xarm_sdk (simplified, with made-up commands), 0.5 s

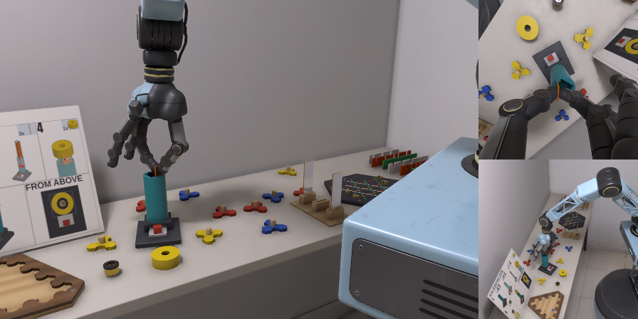R 718 9 164, 9 4 -100, 93 37 10, 0, tips 0 -12 175, 30 95 176, 0 9 178, -30 95 176. Camera 39 507 424, 64 -71 -30, -75 -66 -2
arm.set_servo_cartesian([717.9, 9.4, 163.8, 174.5, -0.1, 111.6])
arm.set_gripper_position(0)
arm.move_thumb(0.0, -12.3, 175.4)
arm.move_index(30.3, 94.8, 176.0)
arm.move_middle(0.0, 8.8, 177.6)
arm.move_ring(-30.3, 95.0, 176.1)

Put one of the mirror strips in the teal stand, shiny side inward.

arm.set_servo_cartesian([718.3, 8.4, 164.1, 174.6, -0.1, 111.6])
arm.set_gripper_position(3)
arm.move_thumb(0.0, -14.3, 175.5)
arm.move_index(30.3, 94.6, 176.1)
arm.move_middle(0.0, 9.9, 177.6)
arm.move_ring(-30.3, 95.0, 176.0)
